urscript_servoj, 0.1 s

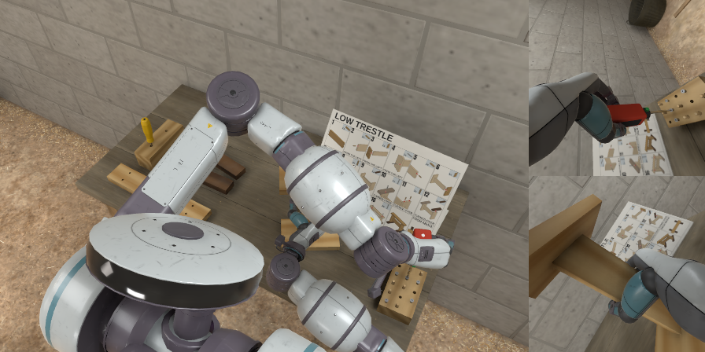R joints 64 31 -73 125 137 78 -13, 663 55 152, 75 66 -1, 66 -75 0, 25, tips 22 29 150, 29 82 152, 5 67 151. L joints 138 0 -105 113 42 -72 44, 611 -287 233, 67 24 -70, -34 94 -1, 35, tips 22 -29 153, 30 -84 154, 5 -84 154. Torso joints 409. Base. Camera -73 -300 1222, 53 36 -77, 51 -86 -4
servoj([1.1252, 0.5484, -1.2730, 2.1898, 2.3879, 1.3580, -0.2234]) # right
rq_move(201) # right
set_thumb([0.022, 0.029, 0.150]) # right
set_index([0.029, 0.082, 0.152]) # right
set_middle([0.005, 0.067, 0.151]) # right
servoj([2.4063, 0.0046, -1.8362, 1.9809, 0.7295, -1.2608, 0.7714]) # left
rq_move(180) # left
set_thumb([0.022, -0.029, 0.153]) # left
set_index([0.030, -0.084, 0.154]) # left
set_middle([0.005, -0.084, 0.154]) # left
set_torso([0.409])
set_base([0.000, 0.000, 0.0000])

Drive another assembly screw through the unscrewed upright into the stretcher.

servoj([1.1254, 0.5482, -1.2734, 2.1904, 2.3883, 1.3588, -0.2248]) # right
rq_move(234) # right
set_thumb([0.025, 0.072, 0.135]) # right
set_index([0.030, 0.065, 0.148]) # right
set_middle([0.006, 0.057, 0.147]) # right
servoj([2.4240, 0.0122, -1.8120, 1.9807, 0.7602, -1.2637, 0.7491]) # left
rq_move(213) # left
set_thumb([0.025, -0.080, 0.132]) # left
set_index([0.029, -0.051, 0.142]) # left
set_middle([0.006, -0.065, 0.147]) # left
